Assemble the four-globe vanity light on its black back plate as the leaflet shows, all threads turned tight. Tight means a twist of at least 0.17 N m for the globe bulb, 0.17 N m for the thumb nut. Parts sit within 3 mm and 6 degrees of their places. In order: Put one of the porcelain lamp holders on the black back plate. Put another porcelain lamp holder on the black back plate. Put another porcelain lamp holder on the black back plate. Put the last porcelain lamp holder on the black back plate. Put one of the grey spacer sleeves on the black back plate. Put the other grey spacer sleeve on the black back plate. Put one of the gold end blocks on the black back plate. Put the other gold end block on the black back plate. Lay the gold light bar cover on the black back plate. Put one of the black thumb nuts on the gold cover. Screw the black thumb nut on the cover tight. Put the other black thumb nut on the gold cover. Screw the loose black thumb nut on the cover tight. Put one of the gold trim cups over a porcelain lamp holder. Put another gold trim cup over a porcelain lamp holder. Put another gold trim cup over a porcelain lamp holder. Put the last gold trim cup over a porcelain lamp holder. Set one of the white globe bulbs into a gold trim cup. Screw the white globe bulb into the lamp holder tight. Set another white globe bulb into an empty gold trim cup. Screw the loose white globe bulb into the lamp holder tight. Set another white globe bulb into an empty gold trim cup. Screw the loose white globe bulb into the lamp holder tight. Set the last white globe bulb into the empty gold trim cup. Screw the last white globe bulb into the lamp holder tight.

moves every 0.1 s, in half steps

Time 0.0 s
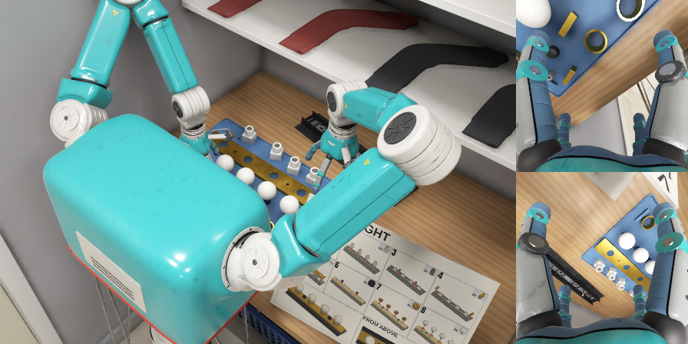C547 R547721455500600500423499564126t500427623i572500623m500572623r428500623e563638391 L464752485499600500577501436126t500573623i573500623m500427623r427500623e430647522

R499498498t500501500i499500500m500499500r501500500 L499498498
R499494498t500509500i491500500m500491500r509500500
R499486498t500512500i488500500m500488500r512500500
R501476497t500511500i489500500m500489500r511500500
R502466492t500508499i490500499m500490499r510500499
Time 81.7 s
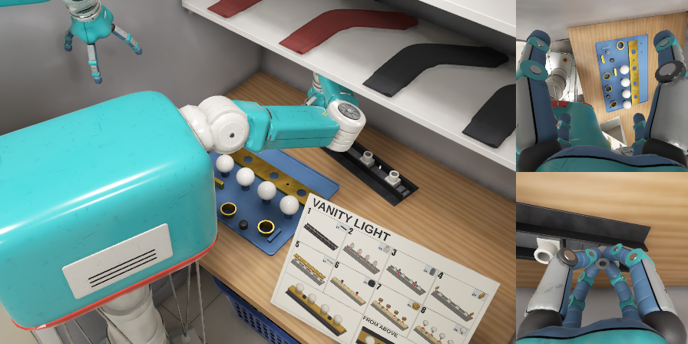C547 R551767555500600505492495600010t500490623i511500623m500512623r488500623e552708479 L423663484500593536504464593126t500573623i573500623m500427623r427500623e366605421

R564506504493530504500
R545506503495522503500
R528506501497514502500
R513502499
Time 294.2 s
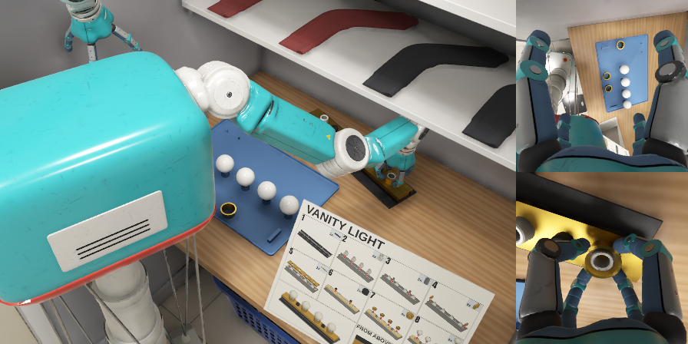C547 R598776507496599512515513402039t500473622i526500622m500525622r474500622e549704452 L422663484499593536503464593126t500573623i573500623m500427623r427500623e369585426

Rt500497500i503500500m500503500r497500500
Rt500496500i504500500m500504500r496500500
Rt500497500m500503500
Rt500497500i503500500m500504500r496500500
R500496500i503500501m500504501r497500501
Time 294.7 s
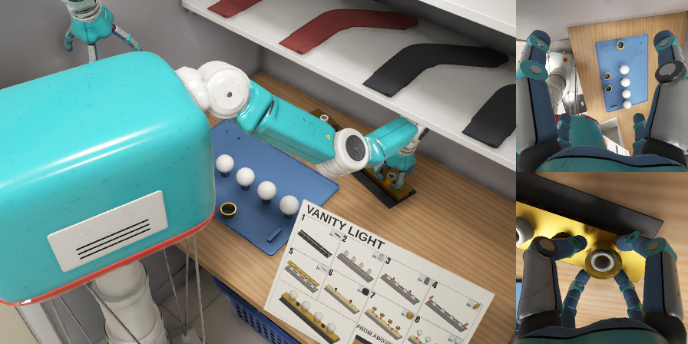C547 R598776507496599512515513402047t500469623i530500622m500529622r470500622e549704452 L422663484499593536503464593126t500573623i573500623m500427623r427500623e369585426

R500484500r497500501
R499470503t500499501i502500501
R494460510499494498500e512486489
R488456520499486498500i501500500m500501500
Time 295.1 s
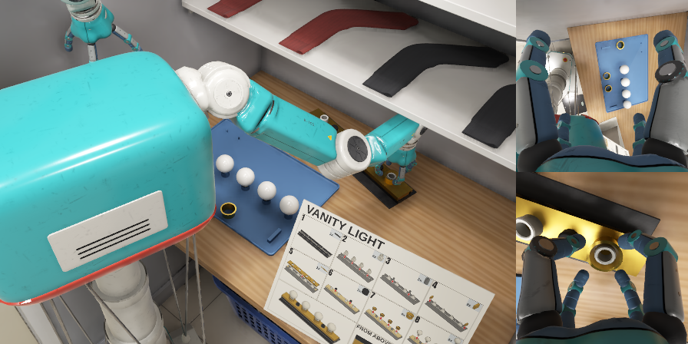C547 R597771508496599512517512402052t500467623i532500623m500532623r467500623e550702450 L423663484499593536503464593126t500573623i573500623m500427623r427500623e369585426

R479466528498478497500
R468484534497472495500
R461492537497466495500
R457494538497464495500
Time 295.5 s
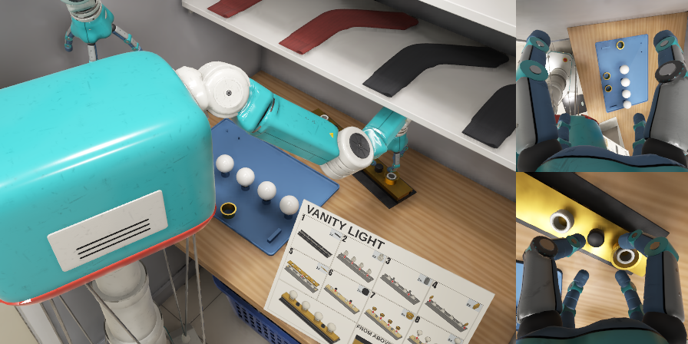C547 R591767514498600510537510408052t500467623i533500623m500533623r467500623e550701450 L422663484499593536503464593126t500573623i573500623m500427623r427500623e369585426

R456496536497466495500
R454496537497466495500
R456496536498464497500
R455496534498464497500
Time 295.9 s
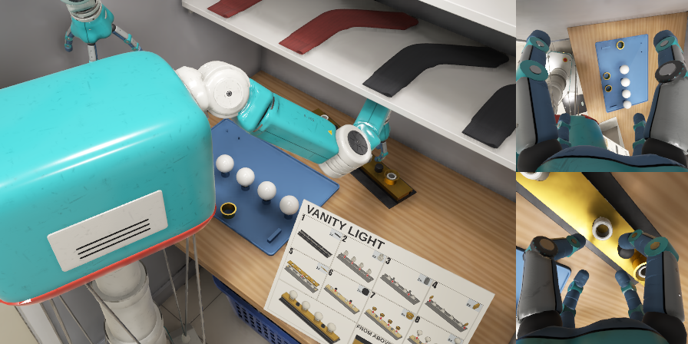C547 R581766522500600507560506420052t500467623i533500623m500533623r467500623e550702452 L423663484499593536503464593126t500573623i573500623m500427623r427500623e369585426

R452496533497464495500
R452496529497466495500
R450496525498466497500
R449494524498466497500
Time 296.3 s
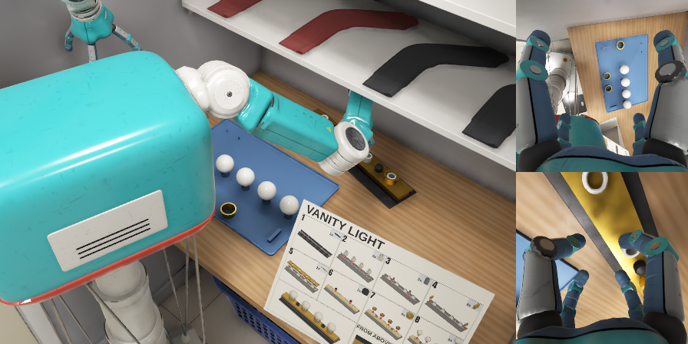C547 R570766528502600506579502439052t500467623i533500623m500533623r467500623e549703455 L422663484499593536503464593126t500573623i573500623m500427623r427500623e369585426

R447494520498464497500
R447496516498464497500e502496503
R445496512500464496500
R445496508500466496500
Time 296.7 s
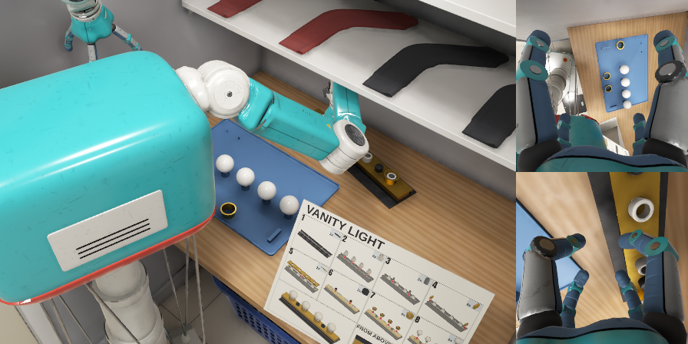C547 R558765532505600506593498463052t500467623i533500623m500533623r467500623e549703455 L422663484499593536503464593126t500573623i573500623m500427623r427500623e369585426

R444496501500466496500
R443494497500464496500
R444494494499464494500
R445496492499464494500
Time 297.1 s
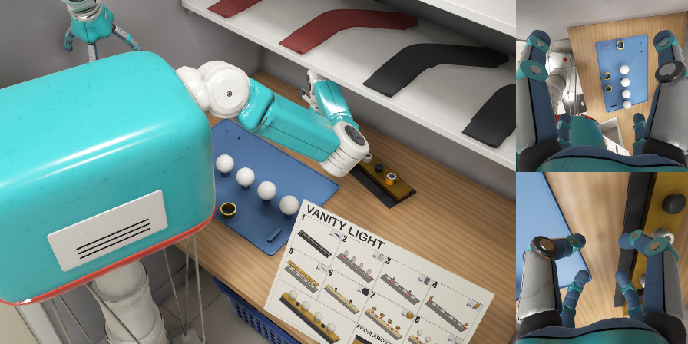C547 R546764531508599507599493489052t500467623i533500623m500533623r467500623e549703454 L422663484499593536503464593126t500573623i573500623m500427623r427500623e369585426

R444496490500466496500
R444494490498466497500
R444494490497466495500
R444496490497466495500
